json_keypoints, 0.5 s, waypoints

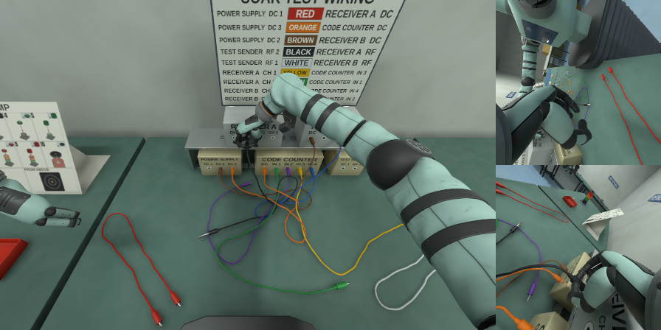R 597 5 151, -2 0 -100, 4 100 0, 1, tips 15 29 90, 15 48 92, 6 37 53. L 334 354 200, 32 -12 -94, 34 94 -1, 8, tips 15 -25 90, 14 -55 92, 5 -36 62. Base. Head 0 39. Camera 153 2 553, 68 0 -73, 0 -100 0
{"right": {"points": [599.0, 5.5, 271.4, 596.7, -5.4, 151.4, 597.5, 15.5, 151.4], "thumb": [14.8, 29.1, 90.0], "index": [15.3, 47.8, 92.1], "middle": [5.6, 37.4, 52.6]}, "left": {"points": [295.0, 368.4, 312.8, 338.7, 366.9, 200.1, 329.1, 340.3, 200.3], "thumb": [14.6, -24.7, 90.3], "index": [14.5, -54.7, 91.7], "middle": [5.3, -36.5, 62.5]}, "base": [0.0, 0.0, 0.000], "head": [0.000, 0.681]}

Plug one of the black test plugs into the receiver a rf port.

{"right": {"points": [600.1, 4.6, 271.4, 600.6, -4.9, 151.4, 601.6, 15.0, 151.4], "thumb": [17.9, 48.3, 77.6], "index": [20.0, 28.7, 76.8], "middle": [5.5, 37.5, 52.5]}, "left": {"points": [295.4, 368.8, 313.2, 339.2, 367.5, 200.6, 329.4, 340.6, 200.7], "thumb": [14.4, -24.7, 90.3], "index": [15.2, -55.0, 91.8], "middle": [5.1, -37.0, 62.4]}, "base": [0.1, 0.0, 0.000], "head": [0.006, 0.679]}
